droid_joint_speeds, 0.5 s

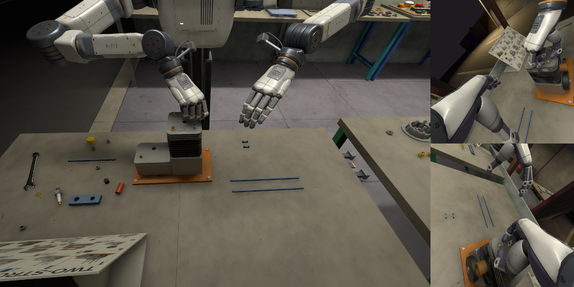R joints 70 38 -79 119 53 -66 39, 483 -23 216, 1 2 -100, 72 69 2, 8, tips 17 30 107, 18 63 108, 7 44 72, -10 40 64, -22 39 58. L joints 103 59 -110 114 81 -33 15, 545 154 273, 12 -13 -98, -69 70 -18, 96, tips 15 19 119, 21 -112 121, 4 -112 122, -12 -113 118, -28 -111 98. Torso joints 729. Base. Camera 992 -19 626, -69 10 -72, 9 99 5

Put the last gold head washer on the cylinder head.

[0.11, -0.01, 0.08, 0.05, 0.10, -0.15, 0.09, 0.91, 0.000, 0.000, 0.000, 0.000, 0.000, 0.000, -0.002, 0.000, 0.004, 0.000, 0.000, 0.002, 0.002, 0.000, 0.002, 0.00, 0.00, 0.00, 0.00, 0.00, 0.00, 0.00, 0.00, 0.000, 0.000, 0.000, 0.000, 0.000, 0.000, 0.000, 0.000, 0.000, 0.000, 0.000, 0.000, 0.000, 0.000, 0.000, 0.000, 0.000, 0.000, 0.000]
